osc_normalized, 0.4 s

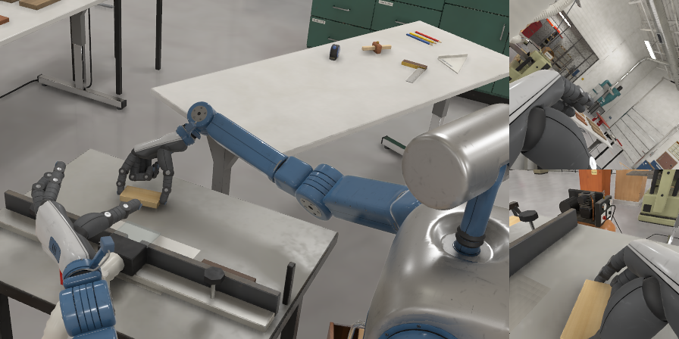R 909 -509 940, -7 58 -81, 99 13 1, 71, tips 21 3 177, 21 129 178, 9 61 97, -14 57 87, -30 57 78. L 744 -10 1299, 5 -100 4, -97 -6 -22, 136, tips 21 15 175, 30 -148 177, 6 -149 178, -18 -150 173, -40 -147 146. Camera 116 974 2075, 26 -81 -52, -93 -35 9

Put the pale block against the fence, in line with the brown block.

[0.036, 0.051, 0.202, 0.000, 0.000, 0.000, 0.17, 0.000, 0.006, -0.002, 0.000, 0.000, 0.000, 0.002, -0.001, -0.031, -0.005, 0.006, -0.024, -0.006, 0.011, -0.030, -0.001, 0.002, 0.001, 0.000, 0.000, 0.000, -1.00, 0.000, 0.000, 0.000, 0.000, 0.000, 0.000, 0.000, 0.000, 0.000, 0.000, 0.000, 0.000, 0.000, 0.000, 0.000]
